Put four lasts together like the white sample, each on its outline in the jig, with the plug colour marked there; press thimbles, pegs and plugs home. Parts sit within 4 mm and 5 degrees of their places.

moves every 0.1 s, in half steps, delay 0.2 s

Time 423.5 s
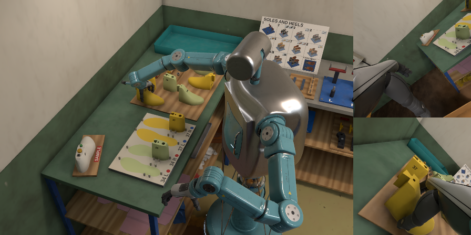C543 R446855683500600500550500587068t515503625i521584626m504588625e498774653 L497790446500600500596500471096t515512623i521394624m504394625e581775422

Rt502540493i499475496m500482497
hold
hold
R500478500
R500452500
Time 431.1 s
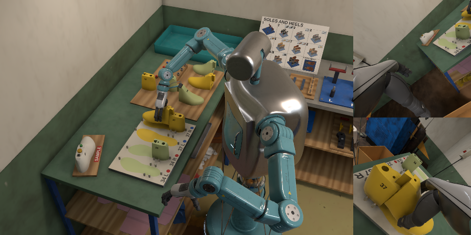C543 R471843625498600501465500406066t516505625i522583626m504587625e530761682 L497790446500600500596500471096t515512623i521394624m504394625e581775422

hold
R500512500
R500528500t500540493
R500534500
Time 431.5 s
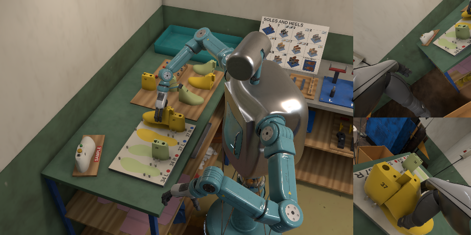C543 R471844625498600501465500406066t516505625i521583626m504587625e530761682 L497790446500600500596500471096t515512623i521394624m504394625e581775422

R500530500
R500522500
R500516500
hold
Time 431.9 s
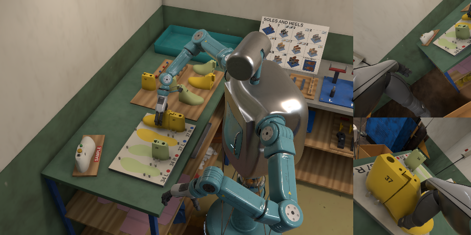C543 R471851625498600501465500406066t515505625i521583626m504587625e527763680 L497790446500600500596500471096t515512623i521394624m504394625e581775422

hold
R500504500t500531496i499482498m500487498
Rt500510500i500494500m500495500
Rt500499500i500501500m500501500
Rt500499500i500501500
Rt500499500i500502500m500502500
Rt500499500i500502500m500502500
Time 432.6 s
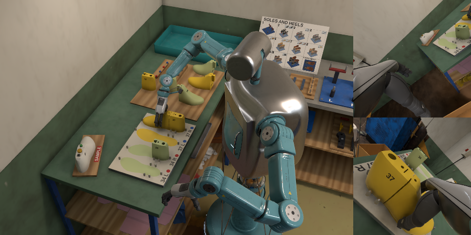C543 R471852625498600501465500406069t515502625i521584626m504588625e527763680 L497790446500600500596500471096t515512623i521394624m504394625e581775422

Rt500496500i500507500m500506500
Rt500495500i500510500m500506500
Rt500497500i500508500
Rt500501500i500503500
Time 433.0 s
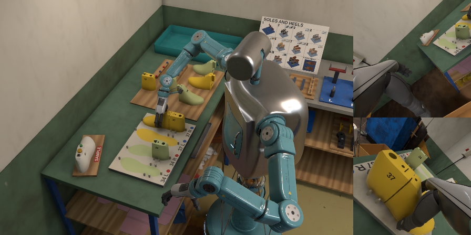C543 R471853625498600501465500406075t515500624i522588626m504591625e526763680 L497790446500600500596500471096t515512623i521394624m504394625e581775422

hold
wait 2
R500478500
R500452500
R500424500
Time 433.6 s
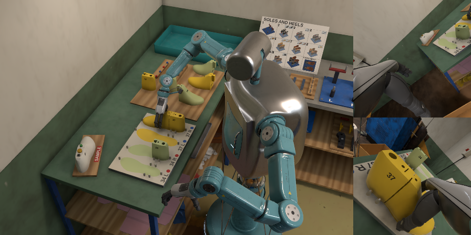C543 R471853625498600501465500406082t515499625i522595626m504596625e526763680 L497790446500600500596500471096t515512623i521394624m504394625e581775422

R500406500
R500396502500502500500
R500400504500504500500t500501500i500499500m500498500
R500426510500516498500t500504500i499498500
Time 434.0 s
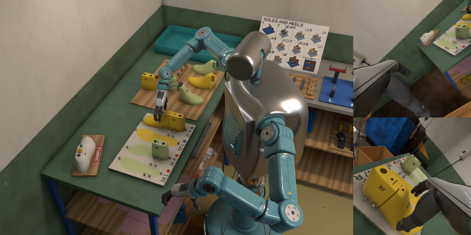C543 R471838625497600501465500406082t515499625i522595626m504596625e532760683 L497790446500600500596500471096t515512623i521394624m504394625e581775422

R498460516498528498500t500501500i500499500m500499500
R498484520498534500500
R498496524498536500500
R498500524498538500500
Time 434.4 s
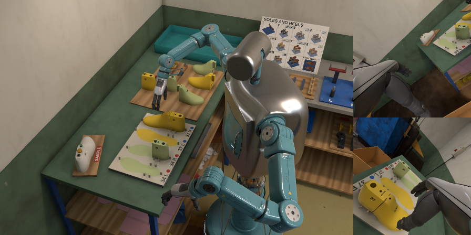C543 R471822627498600501455500411078t515501625i521594626m504594625e539757685 L497790446500600500596500471096t515512623i521394624m504394625e581775422

R498500524500538500500e528500506
R498500524500538500500e526502506
R498500524500538500500e524502506
R498500524498538500500
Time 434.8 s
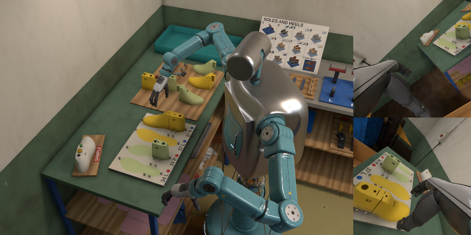C543 R470821632498600501432499427079t515500625i522594626m504594625e546756686 L497790446500600500596500471096t515512623i521394624m504394625e581776422

R500500524498538500500
R500502524500538500500
R498500526500540500500
R498500524500540500500
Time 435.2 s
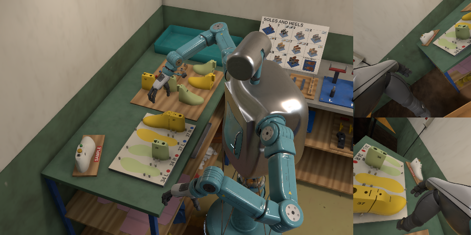C543 R470821638498600500414499448079t515500625i522594626m504594625e550756687 L497790446500600500596500471096t515512623i521394624m504394625e582775422

R498500524500538500500
R498500524500538500500
R500500524500538500500
R498500524500538500500
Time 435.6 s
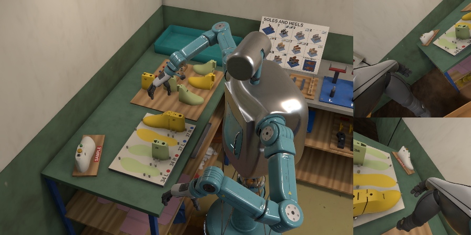C543 R469821643498600501403499475079t515500625i522594626m504594625e553756687 L497790446500600500596500471096t515512623i521394624m504394625e581775422

R498500524498538500500
R498500524498538500500
R498500524500538500500
R498500524500538500500
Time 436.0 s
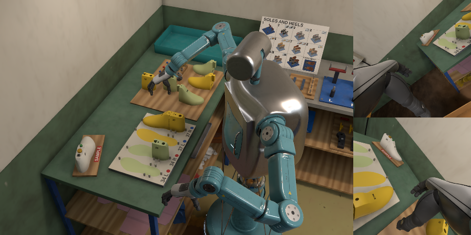C543 R469821647499600501400499499079t515500625i522594626m504594625e553756687 L497790446500600500596500471096t515512623i521394624m504394625e581775422

R498500524500538500500
R500500526500538500500e488508500
R500500524500538500500e486510498
R502500524500538500500
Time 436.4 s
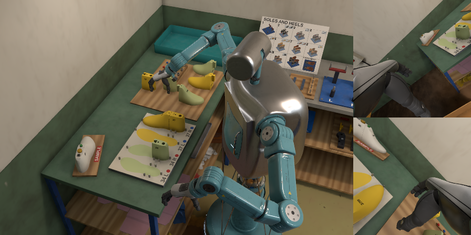C543 R469821653499600500405499531079t515500625i522594626m504594625e551756687 L497790446500600500596500471096t515512623i521394624m504394625e581775422

R504502524500538500500
R506500524500538500500
R510500522500538500500
R514500522500538498500
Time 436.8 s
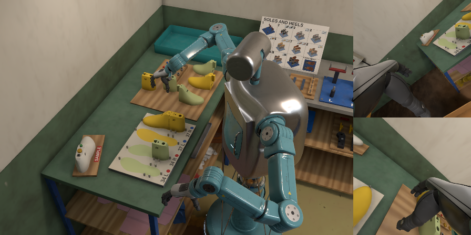C543 R469821658498600500417499556079t515500625i522594626m504594625e549757687 L497790446500600500596500471096t515512623i521394624m504394625e581775422

R518500522500538498500
R520500522500538500500
R524500520500538500500
R528500520500538500500
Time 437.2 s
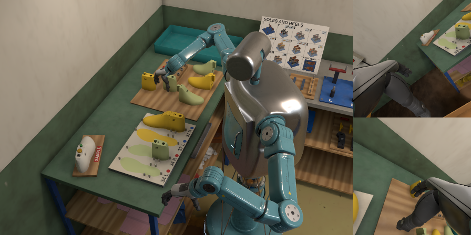C543 R472821663499600500436499577079t515500625i522594626m504594625e546757687 L497790446500600500596500471096t515512623i521394624m504394625e581775422

R530500520500538498500
R534500520500538498500
R536500520502538498500
R540500520500538500500
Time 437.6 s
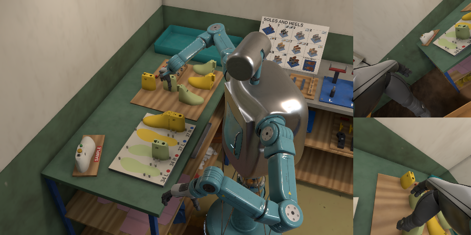C543 R477821667499600500457499590079t515500625i522594626m504594625e546757687 L497790446500600500596500471096t515512623i521394624m504394625e581775422

R544500520500538500500
R548500520500538498500
R550502518500538498500e520506504
R552502518500538498500e524508504
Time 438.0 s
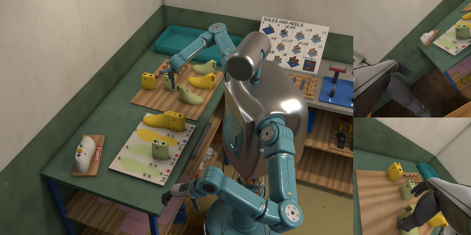C543 R485821672499600500484500599079t515500625i522594626m504594625e549757687 L497790446500600500596500471096t515512623i521394624m504394625e581775422

R552500518500538500500
R552502518500538500500
R552510518500536498500
R540526514500528498500
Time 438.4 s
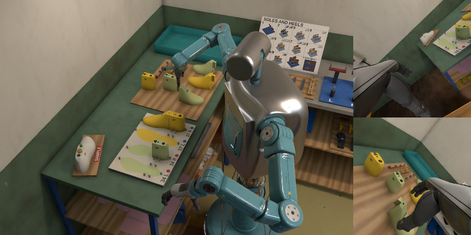C543 R497821676499600500516500599079t515500625i522594626m504594625e554758687 L497790446500600500596500471096t515512623i521394624m504394625e581775422

R528542510500520498500
R516544506
R506538502500504500500
R500522500
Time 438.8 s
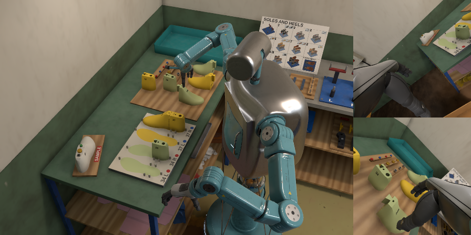C543 R506827679500600500537500593079t515500625i522594626m504594625e557758688 L497790446500600500596500471096t515512623i521394624m504394625e581775422

hold
hold
hold
hold
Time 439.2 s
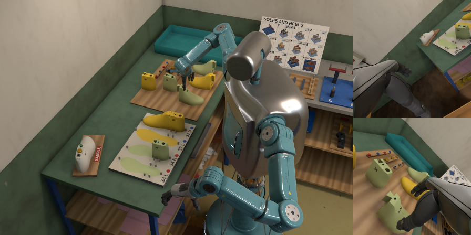C543 R507832679500600500539500592079t515500625i522594626m504594625e556758688 L497790446500600500596500471096t515512623i521394624m504394625e581775422

R502520498
R502542498
R500562500
R500570500
R500570500
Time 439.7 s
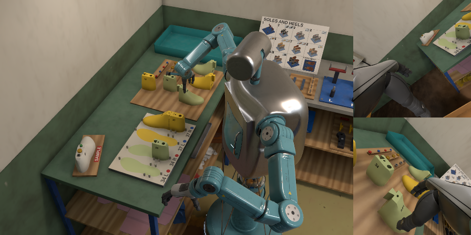C543 R507838679500600500539500592079t515500625i522594626m504594625e554758687 L497790446500600500596500471096t515512623i521394624m504394625e581775422

R500562500
R500546500
R500530500
R500514500
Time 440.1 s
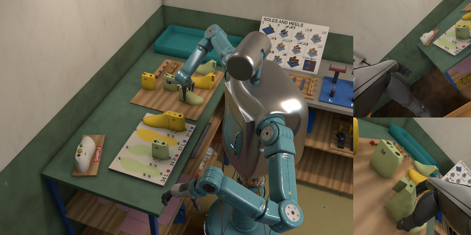C543 R507851679500600500539500592079t515500625i522594626m504594625e545759686 L497790446500600500596500471096t515512623i521394624m504394625e581775422

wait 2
Rt500502500i500498500m500497500
Rt500507500i500493500m500491500
Rt500511500i500489500m500488500
Rt500511500i500489500m500488500
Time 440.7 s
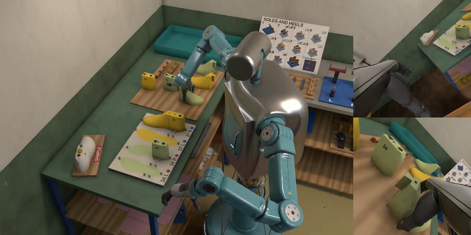C543 R507855679500600500539500592078t515500625i522593626m504594625e542760686 L497790446500600500596500471096t515512623i521394624m504394625e581775422

Rt500497500i500489500m500501500
Rt500507500i499499500m500497500
Rt501524498i499491499m500493499
Rt502540494i499482497m500487498
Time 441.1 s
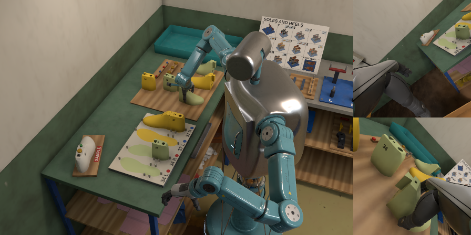C543 R507855679500600500539500592065t515504625i522582626m504587626e542760686 L497790446500600500596500471096t515512623i521394624m504394625e581775422

Rt502541492i499478496m500486497
Rt502542491i499475495m500483497
R502502500t502541491
hold
hold
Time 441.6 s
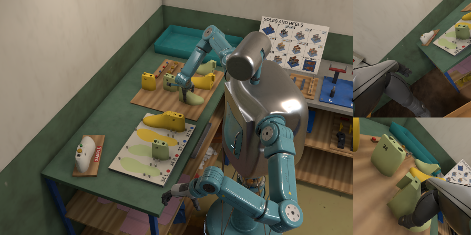C543 R507854679500600500539500592062t516508625i521582626m504586625e542760686 L497790446500600500596500471096t515512623i521394624m504394625e581775422

R500478500
R500452500500500500500
R500422500
R500402498e562492510
R498392498500498500500e560498504
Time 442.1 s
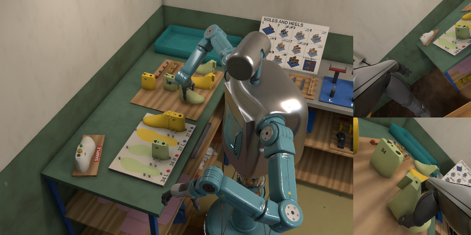C543 R507850679500600500539500592061t516508625i520582626m503586625e545759686 L497790446500600500596500471096t515512623i521394624m504394625e581775422

R494394498500494500500
R484418492500484500500
R474448486500472500500
R464476482500466500500
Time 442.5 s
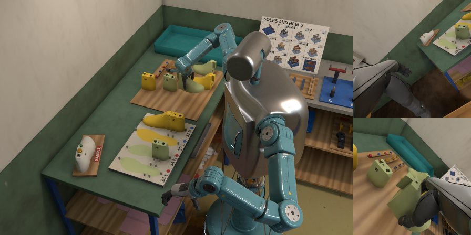C543 R506828679499600500537500593061t516508625i520582626m503586625e557757688 L497790446500600500596500471096t515512623i521394624m504394625e581775422

R462492480500462498500t501541491m501483497
R462500480500460500500
R462500480500462500500
R462498480500462500500
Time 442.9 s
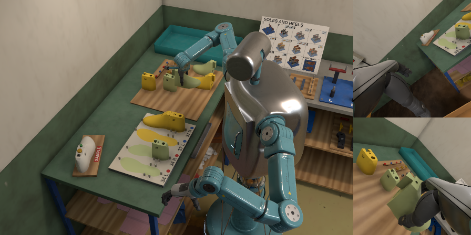C543 R501821676500600500518500598061t516508625i520582626m503586625e556757688 L497790446500600500596500471096t515512623i521394624m504394625e581775422

R462498480500462502500
R464498480500460502500
R464498480500460500500
R462498480500462500500
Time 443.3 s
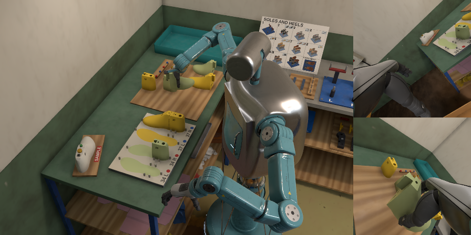C543 R492821671500600500486500599061t515508625i521582626m504586625e553756687 L497790446500600500596500471096t515512623i521394624m504394625e581775422

R462498480500462502500
R462498480500462502500
R464498480500462500500
R464500480500462500500
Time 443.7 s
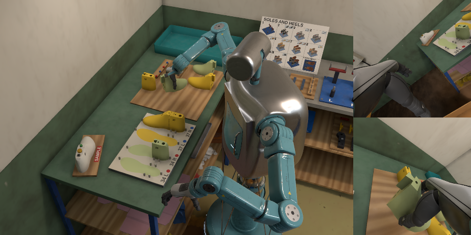C543 R484821667500600500458500591061t515508625i521582626m504586625e551756687 L497790446500600500596500471096t515512623i521394624m504394625e581775422

R462500480500462500500
R462498480500460500500e494508502
R462498480500460502500
R462498480500462502500t501541491
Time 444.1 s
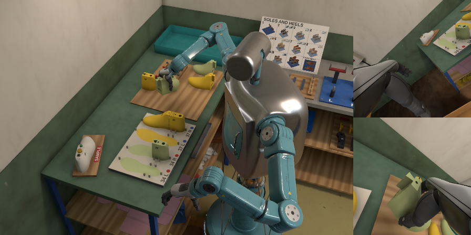C543 R476822663500600500434500575061t515508625i521582626m504586625e549756687 L497790446500600500596500471096t515512623i521394624m504394625e581775422

R464498480500462500500
R464498480500462500500
R464498480500462500500
R462498480500462502500
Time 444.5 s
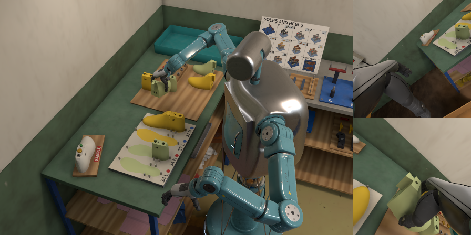C543 R468821658500600501415500553061t514508625i521582626m504586625e547757687 L497790446500600500596500471096t515512623i521394624m504394625e581775422

R464498478498462502500
R466498474500462500500
R468498470500460500500
R470498466500460502500
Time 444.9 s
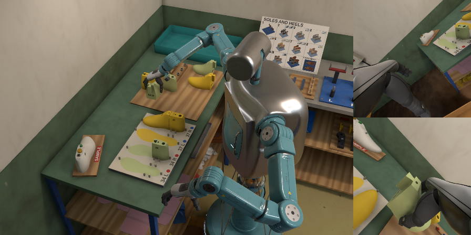C543 R460822654499600500404499527061t514508625i521582626m504587625e544757686 L497790446500600500596500471096t515512623i521394624m504394625e581775422

R474498462500462502500
R476498456500462500500
R478498450500462500500
R480498446500462500500
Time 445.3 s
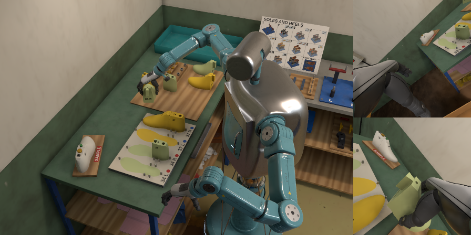C543 R454822648499600500400499501061t514508625i521582626m504587625e539757685 L497790446500600500596500471096t515512623i521394624m504394625e581775422

R484498440500462500500
R486498436500460500500
R490498432500460500500
R492498426500462502500
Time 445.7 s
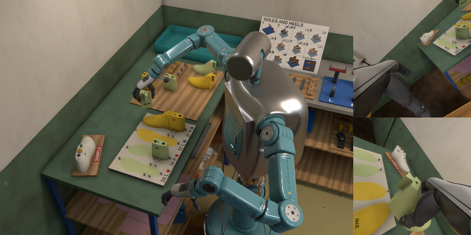C543 R449821635499600500405499470061t514508625i521582626m504587625e531758682 L497790446500600500596500471096t515512623i521394624m504394625e581775422

R494498422500462502500e456498478
R496498418500462500500e450496472
R496498412500462500500
R500500408502462500500
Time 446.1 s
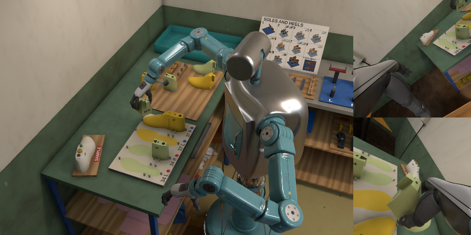C543 R447822620499600500417499444061t514508625i521582626m504587625e522759678 L497790446500600500596500471096t515512623i521394624m504394625e581775422

R502498404500462500500
R504498402500460500500
R506500402500462500500e444502448
R508512404500464502500e446506444
